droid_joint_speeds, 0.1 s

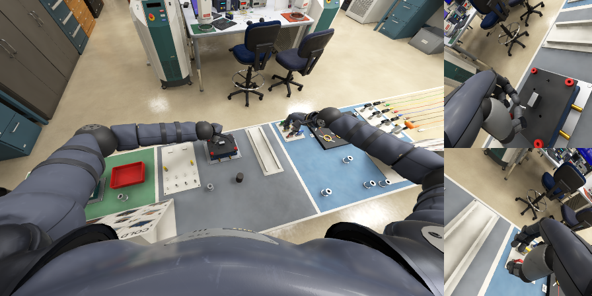R joints 46 61 -64 92 56 -42 21, 576 -337 152, 0 0 -100, 97 24 0, 25, tips 15 27 125, 24 67 126, 6 66 125, -10 40 66, -22 39 60. L joints 63 24 -97 90 29 -55 69, 549 20 107, -1 0 -100, -95 31 1, 0, tips 18 -35 106, 19 -54 108, 6 -43 69, -10 -41 61, -21 -40 55. Torso joints 889. Base. Head 0 59. Camera 119 -1 735, 52 0 -85, -1 -100 0

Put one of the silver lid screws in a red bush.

[0.00, 0.00, 0.00, 0.00, 0.00, 0.00, 0.00, 0.74, 0.000, 0.000, 0.000, 0.000, 0.000, 0.000, 0.000, 0.000, 0.000, 0.000, 0.000, 0.000, 0.000, 0.000, 0.000, 0.02, -0.51, 0.10, -0.70, 0.19, 0.04, -0.15, 1.00, 0.000, 0.000, 0.000, 0.000, 0.000, 0.000, 0.000, 0.000, 0.000, 0.000, 0.000, 0.000, 0.000, 0.000, 0.000, 0.000, 0.000, 0.000, 0.00, 0.00, 0.00]
